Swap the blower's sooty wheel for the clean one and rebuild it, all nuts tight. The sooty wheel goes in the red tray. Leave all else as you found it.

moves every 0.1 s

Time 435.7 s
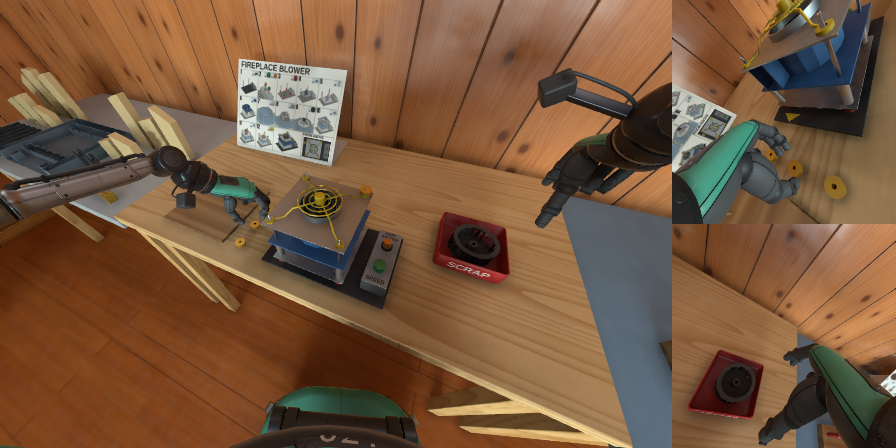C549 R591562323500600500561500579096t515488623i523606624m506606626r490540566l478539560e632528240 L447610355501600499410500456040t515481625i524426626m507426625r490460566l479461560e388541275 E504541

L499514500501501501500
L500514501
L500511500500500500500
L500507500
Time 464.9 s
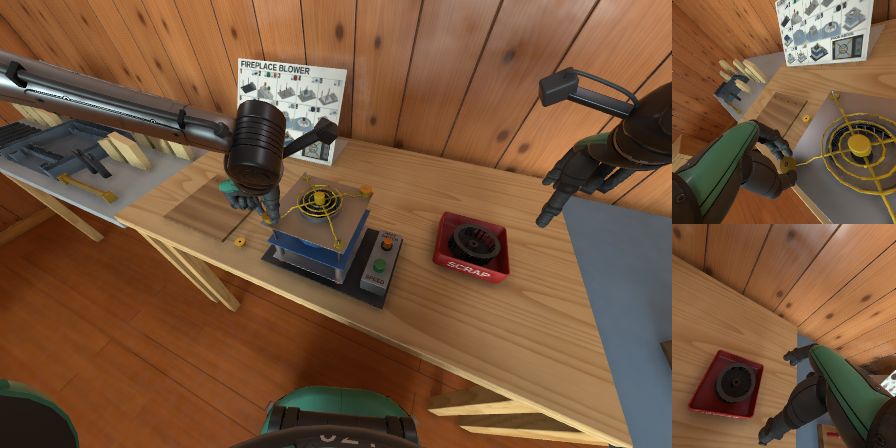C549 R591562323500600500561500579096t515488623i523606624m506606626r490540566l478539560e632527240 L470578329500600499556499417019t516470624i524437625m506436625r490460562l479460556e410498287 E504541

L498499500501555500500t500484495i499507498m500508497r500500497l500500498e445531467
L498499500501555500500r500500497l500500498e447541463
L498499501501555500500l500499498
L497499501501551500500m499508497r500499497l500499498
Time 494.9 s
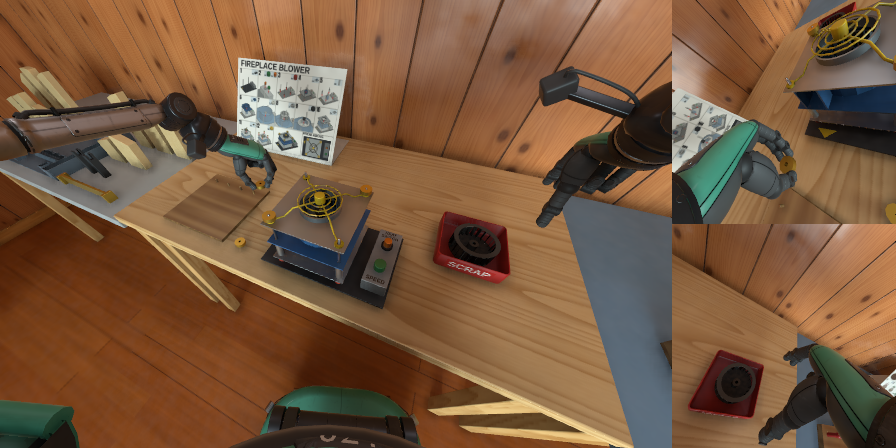C549 R591562323500600500561500579096t515488623i523606624m506606626r490540566l478539560e632527240 L454590370500600500410500456018t516471624i524439626m507437625r490458556l478459551e398526287 E504541

L500447499499498500500e498480495
L504447499500489499500e496476492
L509451498500479499500
L512464496499469500500
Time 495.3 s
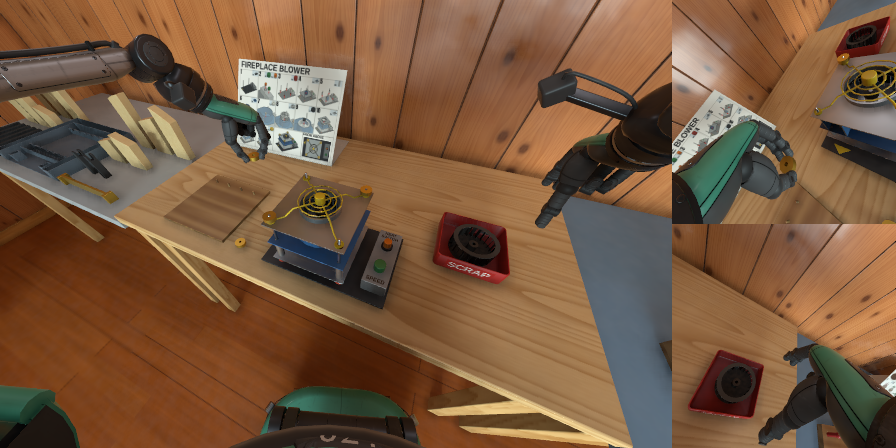C549 R591562323500600500561500579096t515488623i523606624m506606626r490540566l478539560e632527240 L456569370500600500422500438018t516471624i524439626m507437625r490457555l478458551e397517284 E504541

L514476496499462500500
L516484496500459499500
L516489496500459499500
L516493496500458500500e518478507
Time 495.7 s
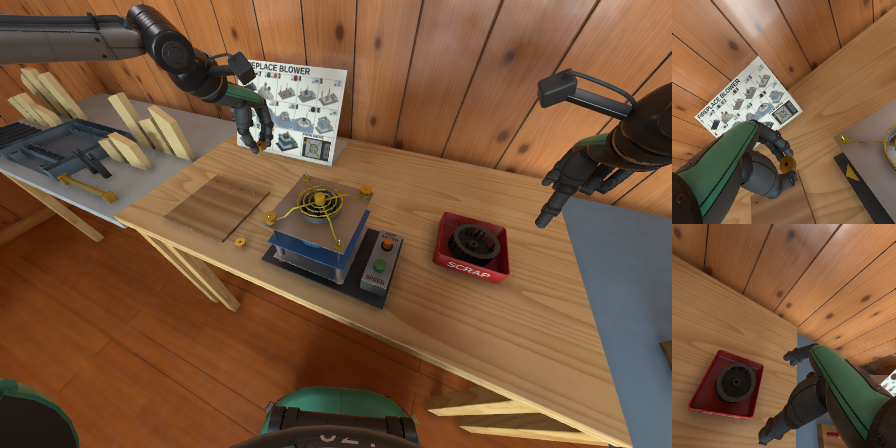C549 R591562323500600500561500579096t515488623i523606624m506606626r490540566l478539560e632527240 L461564368500600499464500407018t516471624i524439626m507437625r490457555l478458551e398506281 E504541

L517495497500456500500e523486515
L518496497500455500500e530488520
L518499497500455499500e538485522
L518500496500455500500
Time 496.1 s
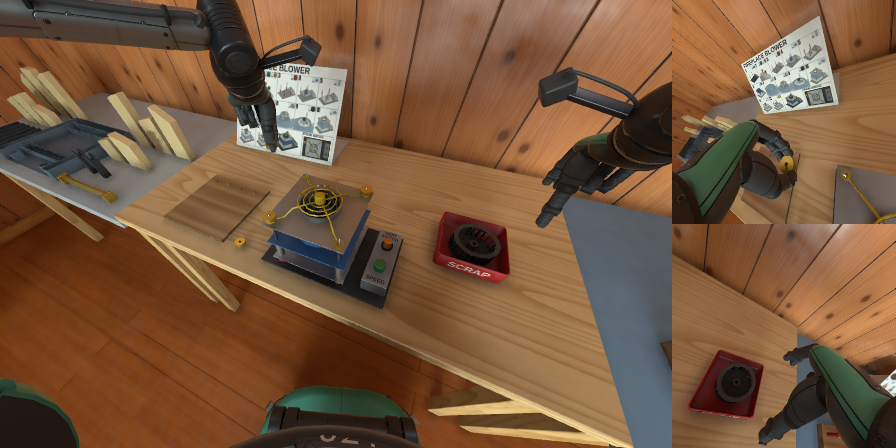C549 R591562323500600500561500579096t515488623i523606624m506606626r490540566l478539560e632527240 L468562367501600500528500404018t516471624i524439626m507437625r490457555l478458551e410499288 E504541

L517500496499454500500
L517502496499454500500e553495522
L518503495499455500500e554500520
L518503495499455500500e552508518
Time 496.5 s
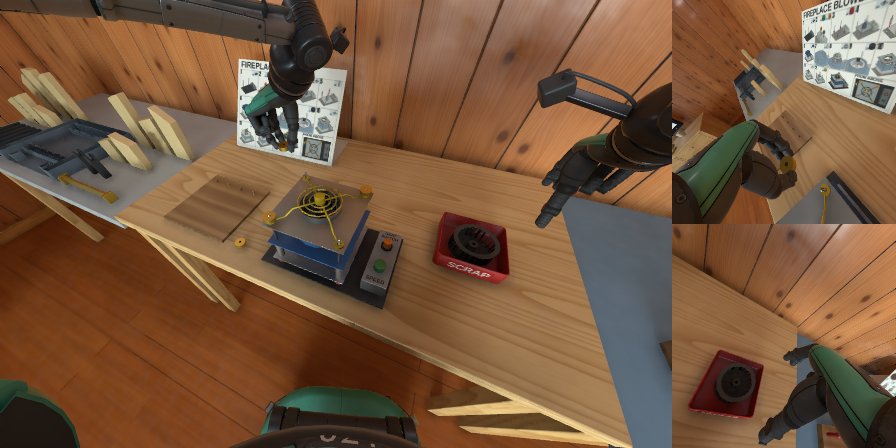C549 R591562323500600500562500579096t515488623i523606624m506606626r490540566l478539560e632527240 L476562365500600501587501450018t516471624i524439626m507437625r490457555l478458551e431497297 E504541

L517504495499454499500e550514516
L516506496498454499500e548520513
L515506496499455499500e545525512
L514510496499458500500e541530509
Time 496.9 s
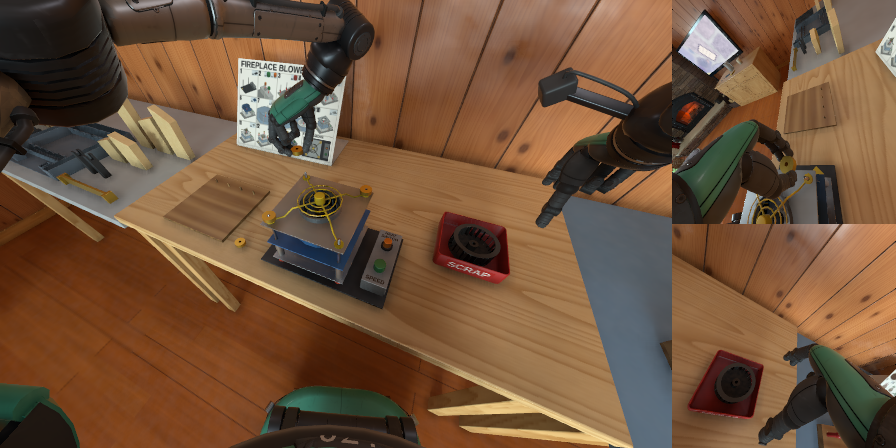C549 R591562323500600500562500579096t515488623i523606624m506606626r490540566l478539560e632527240 L482564364500600500600500508018t516471624i524439626m507437625r490457555l478458551e452505303 E504541

L511514496499461500500e543524504
L507514498500470500500e536516499
L504509500501482499500e521509498
L501507500500491499500
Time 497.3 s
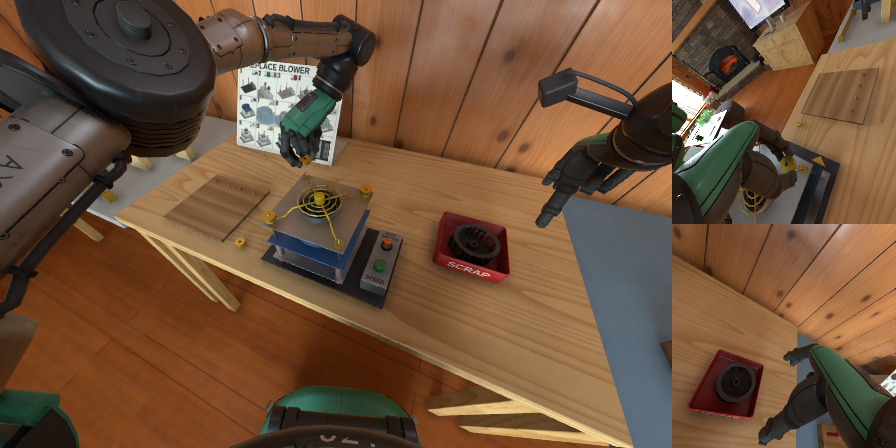C549 R591562323500600500561500579096t515488623i523606624m506606626r490540566l478539560e632527240 L485570363500600500586500552018t516471624i524439626m507437625r490457555l478458551e466513304 E504541

L499502500
hold
hold
L500500500
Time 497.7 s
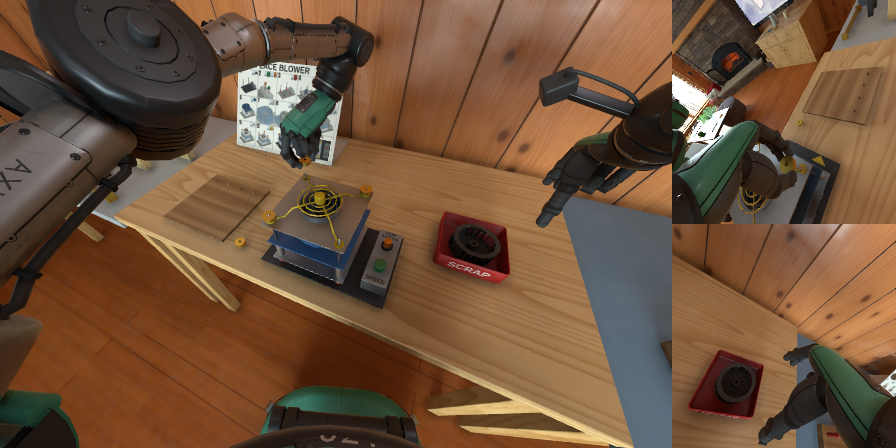C549 R591562323500600500561500579096t515488623i523606624m506606626r490540566l478539560e632527240 L485570363500600500585500553018t516471624i524439626m507437625r490457555l478458551e467514304 E504541

L499505501
L498510501
L497513501
L498513501
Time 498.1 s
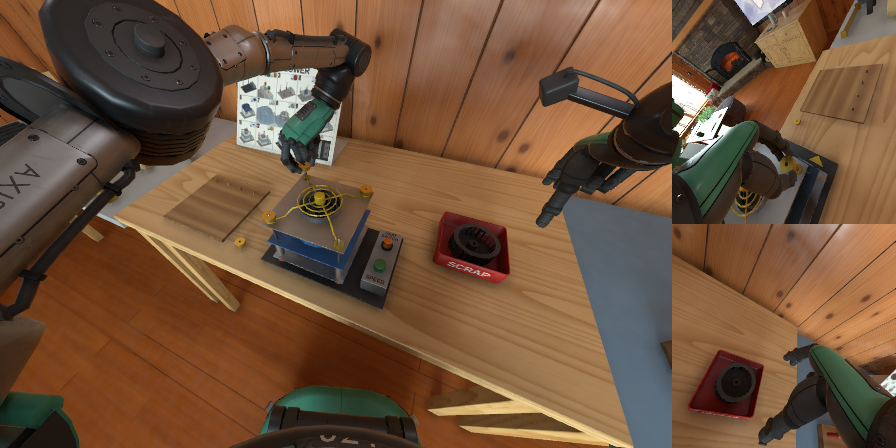C549 R591562323500600500561500579096t515488623i523606624m506606626r490540566l478539560e632527240 L485574364500600500585500553018t516471624i524439626m507437625r490457555l478458551e466515304 E504541

L500510500e497509503
L501507500
L500506500
hold
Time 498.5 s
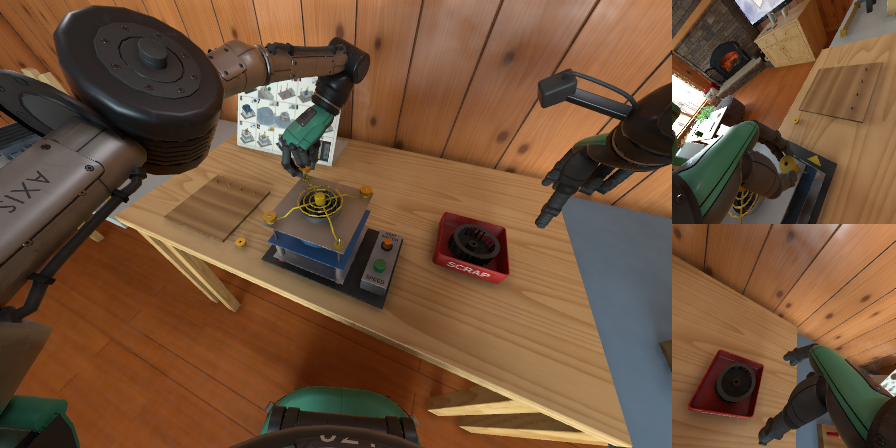C549 R591562323500600500562500579096t515488623i523606624m506606626r490540566l478539560e632527240 L484576364500600500585500553018t516471624i524439626m507437625r490457555l478458551e465518306 E504541

hold
L501502499
L501499499
L501498499t499488497
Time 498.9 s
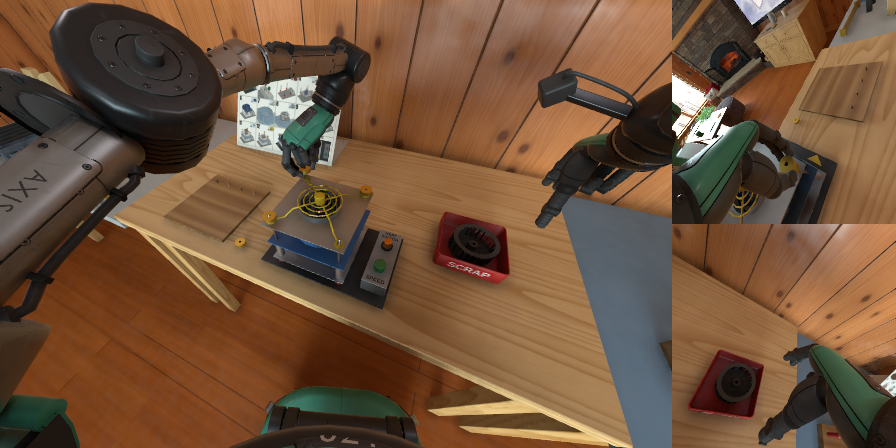C549 R591562323500600500561500579096t515488623i523606624m506606626r490540566l478539560e632527240 L485576364500600500585500553018t516471624i524439626m507437625r490457555l478458551e465518305 E504541

L500496500
L500495499
L501497498
hold
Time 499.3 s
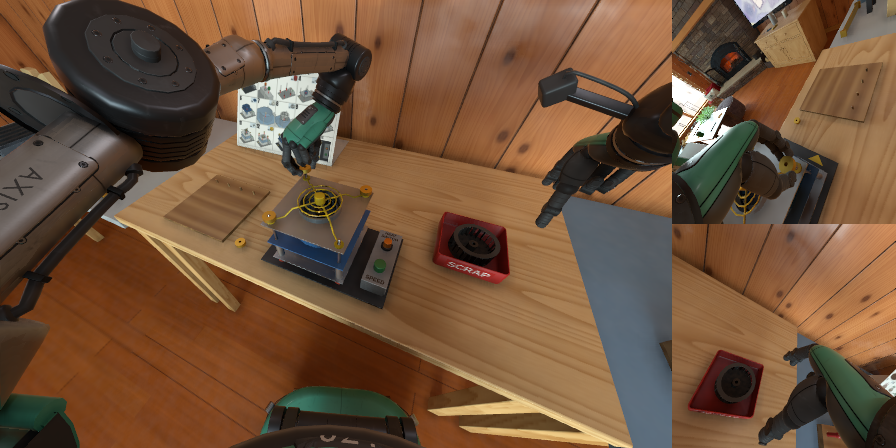C549 R591562323500600500561500579096t515488623i523606624m506606626r490540566l478539560e632527240 L485575363500600500585500553018t515471624i524439625m507437626r490457555l478458551e465517305 E504541

Lt502487496i498506498
L500499500
hold
hold
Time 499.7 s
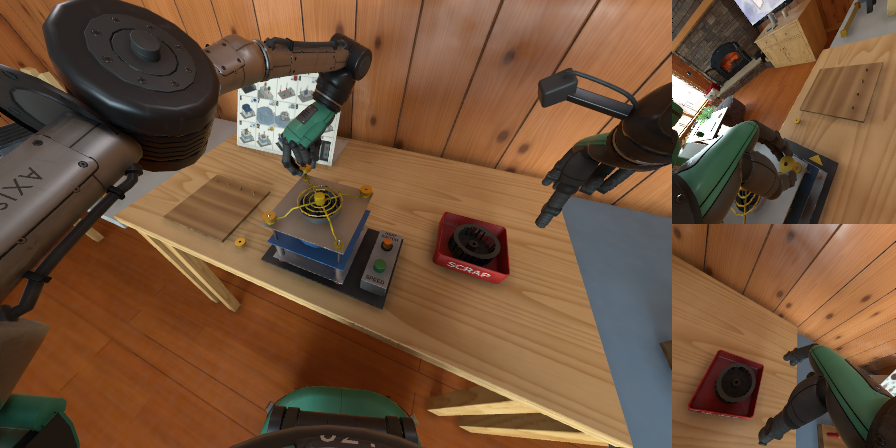C549 R591562323500600500561500579096t515488623i523606624m506606626r490540566l478539560e632527240 L485575363500600500585500553018t515471624i524438626m507437626r490457555l478458551e465517305 E504541

hold
L500503500
L500506500
L500507500e497506501
L500506500e497506501
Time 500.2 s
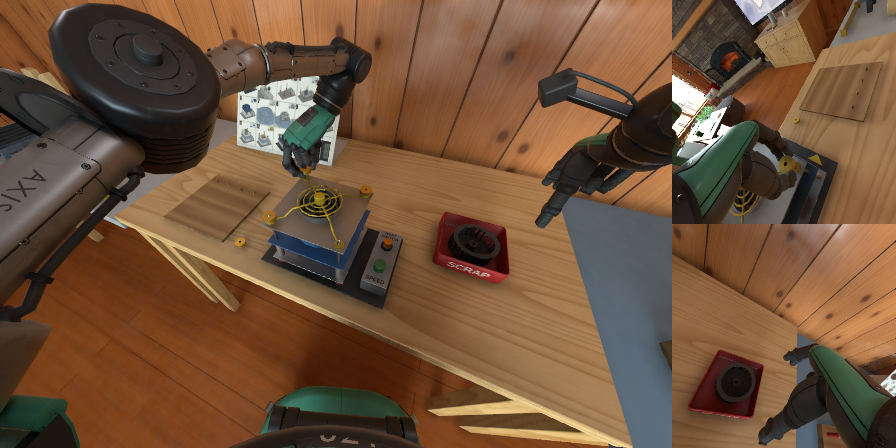C549 R591562323500600500561500579096t515488623i523606624m506606626r490540566l478539560e632527240 L485576364500600500585500553018t515471624i523439625m507437625r490457555l478458551e465518306 E504541

L499506500e497504501
hold
hold
hold
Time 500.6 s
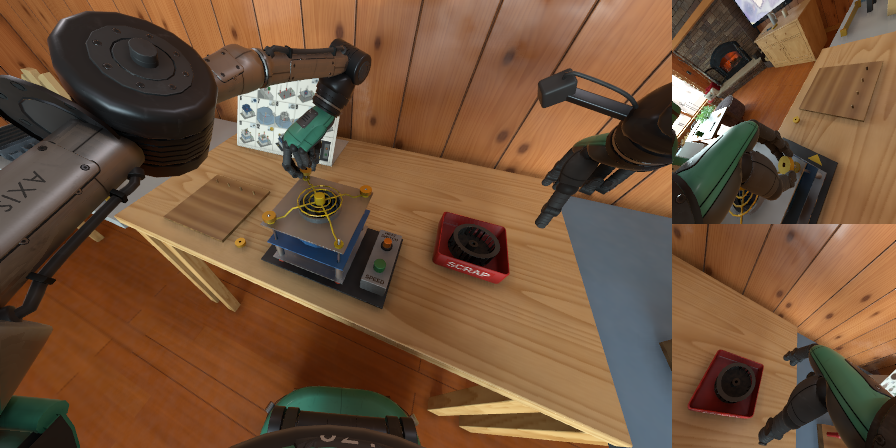C549 R591562323500600500561500579096t515488623i523606624m506606626r490540566l478539560e632527240 L485577363500600500585500553018t515471624i523439625m507437625r490457555l478458551e464519306 E504541

L500501500
L500498500
L500495500
L500495500
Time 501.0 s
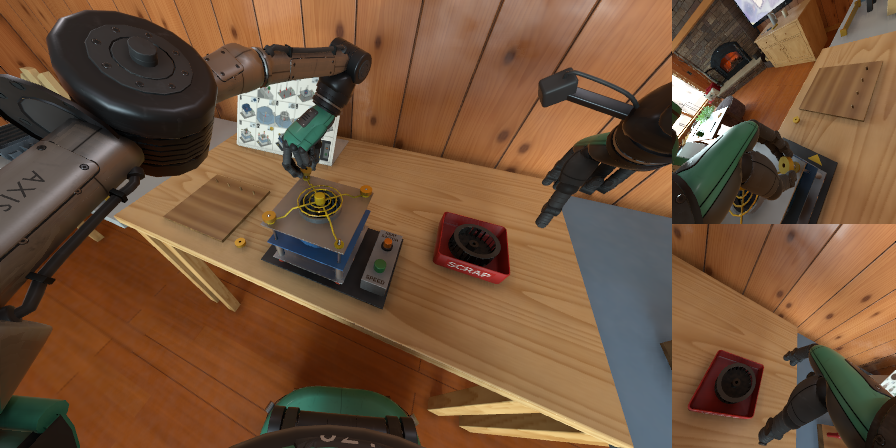C549 R591562323500600500561500579096t515488623i523606624m506606626r490540566l478539560e632527240 L485576363500600500585500553018t515471624i523439625m507437625r490457555l478458551e464518305 E504541

L499496501
L497498502e504498500
L498499502
L499499501
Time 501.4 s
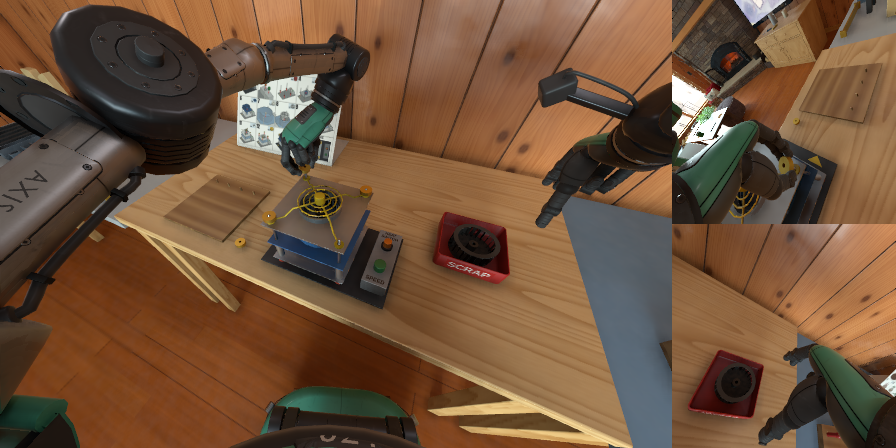C549 R591562323500600500561500579096t515488623i523606624m506606626r490540566l478539560e632527240 L484575364500600500585500553018t515471624i523439625m507437625r490457555l478458551e465518305 E504541

hold
hold
L500504500
L500508500
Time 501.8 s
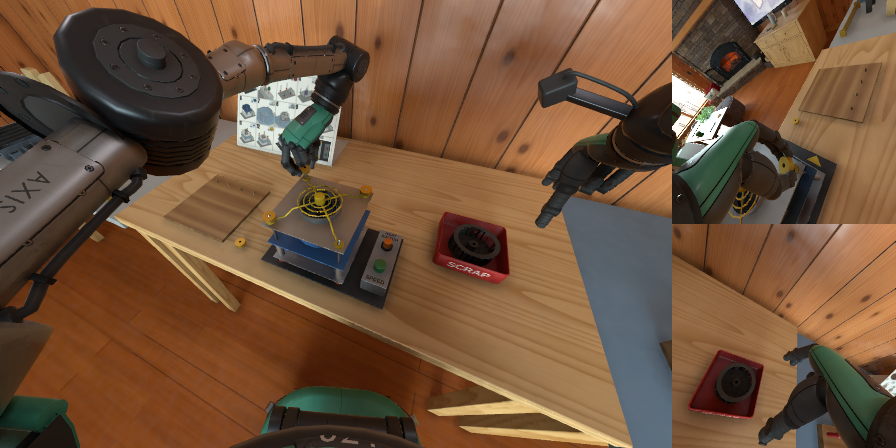C549 R591562323500600500561500579096t515488623i523606624m506606626r490540566l478539560e632527240 L484576364500600500585500553018t516471624i523439625m507437625r490457555l478458551e465518305 E504541

L500509500
L500509500t500488498i499505499m499506498
L500506500t499492498i500504499e497507502
Lt499500501m500501500e497503501
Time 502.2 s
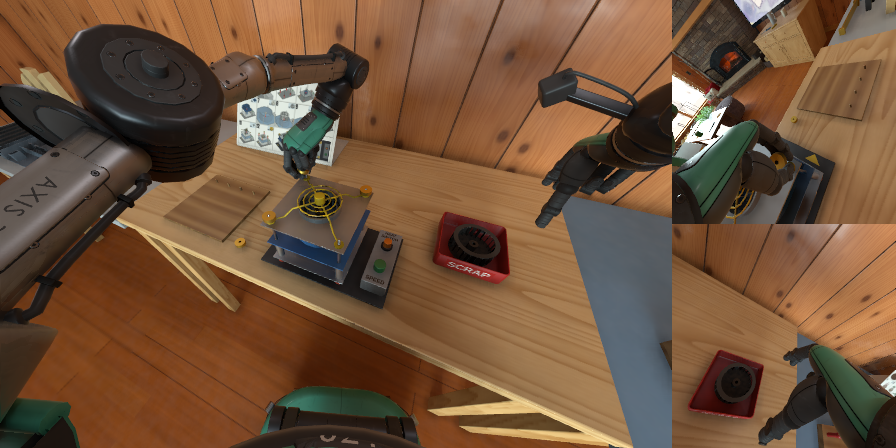C549 R591562323500600500561500579096t515488623i523606624m506606626r490540566l478539560e632527240 L484579364500600500585500553003t516461622i523444624m506442624r490457555l478458551e465520306 E504541

Lt499503501i501500500m500499500r500501501
Lm500499501r500501502l501501501
Lt500501500m500500501r500501502l501501502
Lm500501500r500501502
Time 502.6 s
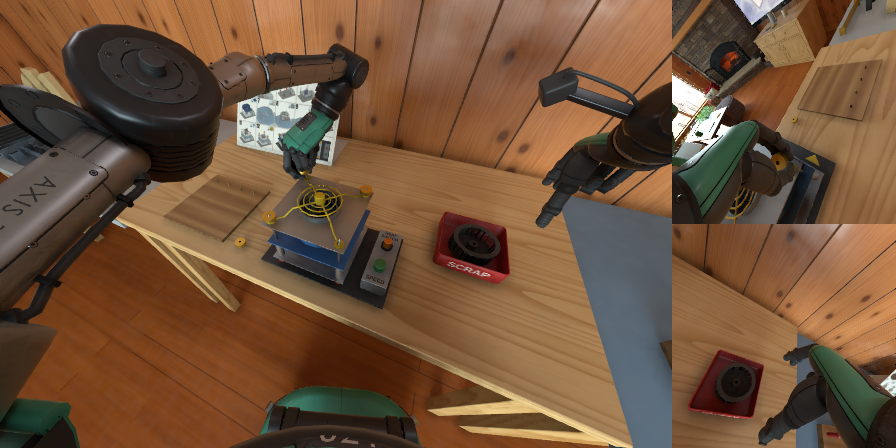C549 R591562323500600500561500579096t515488623i523606624m506606626r490540566l478539560e632527240 L484579364500600500585500553006t515464623i523444624m506441625r490458557l479459552e464520306 E504541

L500499500
L500496500l500500501
L500494499
L500494499
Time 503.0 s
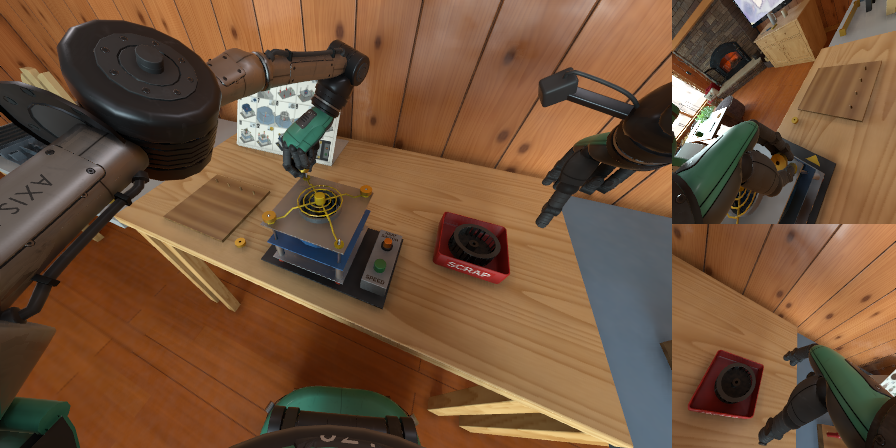C549 R591562323500600500561500579096t515488623i523606624m506606626r490540566l478539560e632527240 L484577364500600500585500553006t516464623i523444624m506441624r490458558l478459553e464520306 E504541

L499496499t500499500
L497497497
L496498496
hold
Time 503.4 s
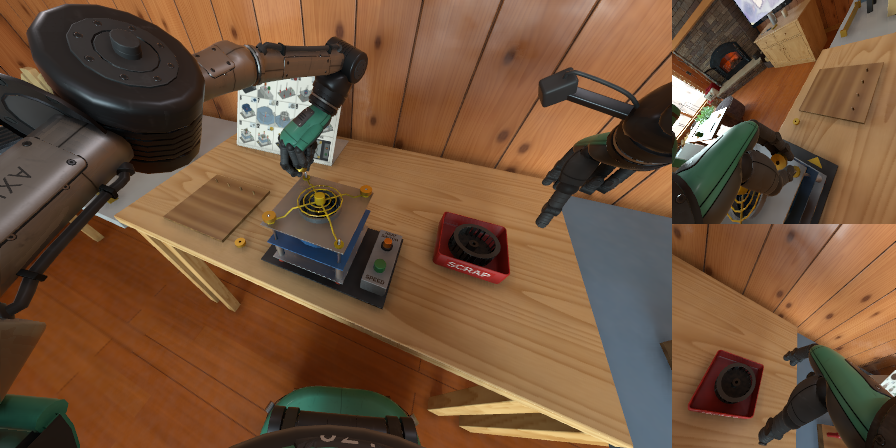C549 R591562323500600500561500579096t515488623i523606624m506606626r490540566l478539560e632527240 L483576363500600500585500553005t516463623i523444624m506441624r490458558l478459553e462518306 E504541

hold
hold
L500503499
L500506499e503500501
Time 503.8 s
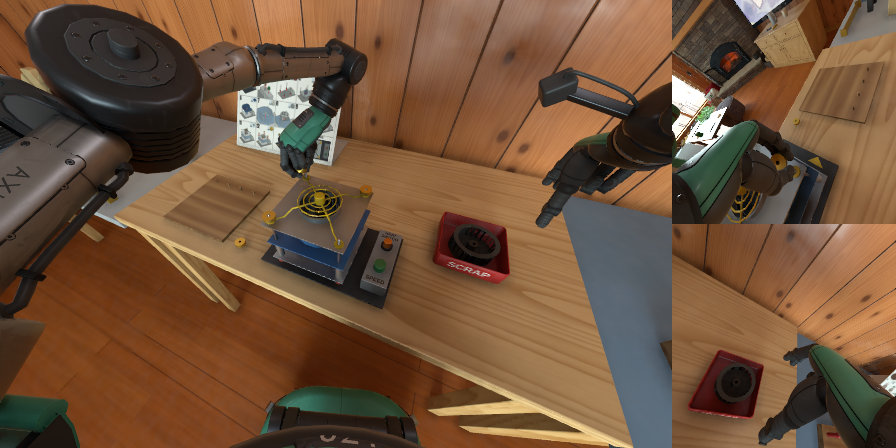C549 R591562323500600500561500579096t515488623i523606624m506606626r490540566l478539560e632527240 L483577363500600500585500553005t516463623i523444624m506441624r490458558l478459553e461518306 E504541

L500506500
L500506500t500499500i500501500m500501500
L500506500t500498500m500502500r500499499l500500499
Lt499496499i499502500m500502499
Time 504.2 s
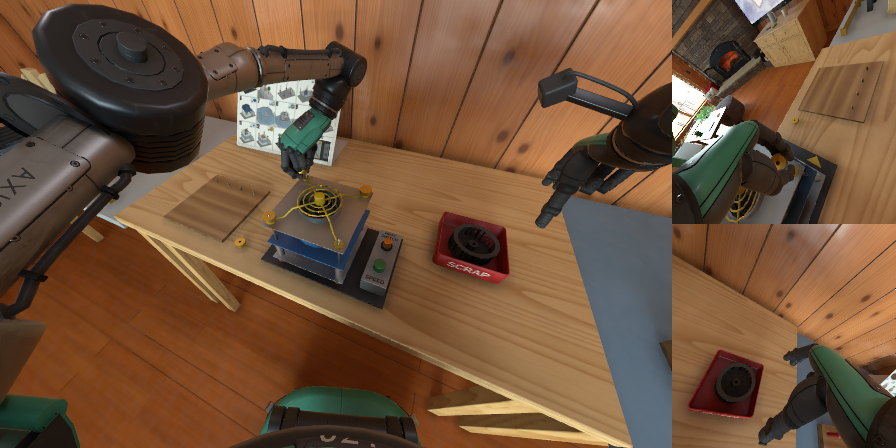C549 R591562323500600500561500579096t515488623i523606624m506606626r490540566l478539560e632527240 L483578363500600500585500553004t518463623i524445624m506442624r490458558l478459553e462518306 E504541

Lt499495499i499502500m500502499r500499498l500499498
hold
Lt498494498i500502499
L500499497t497492497i500503499m500502499
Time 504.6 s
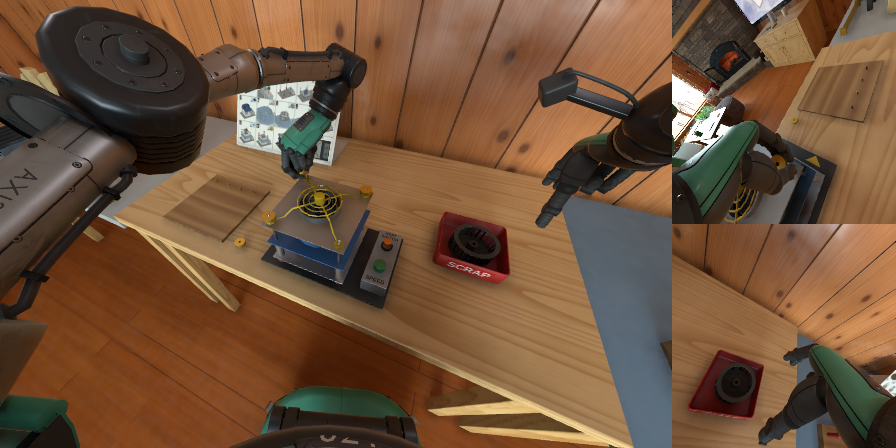C549 R591562323500600500561500579096t515488623i523606624m506606626r490540566l478539560e632527240 L483578363500600500585500553002t519462623i523447624m506444624r490457556l478458551e462518306 E504541

L500496497t497492498
L500495498t497493498m500503499
L500495497
L500496495
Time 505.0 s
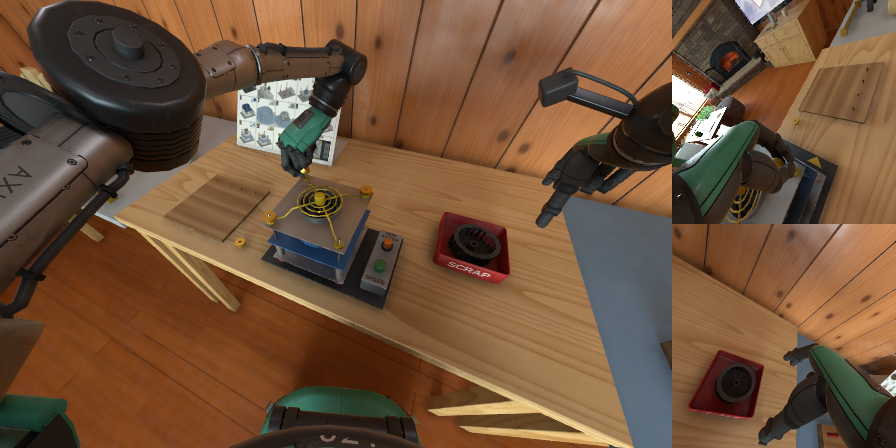C549 R591562323500600500561500579096t515488623i523606624m506606626r490540566l478539560e632527240 L483577363500600500585500553000t519460623i523448624m506446623r490457556l478458551e462517306 E504541

L500497494t497494498r499499499
L501497494
hold
hold
hold
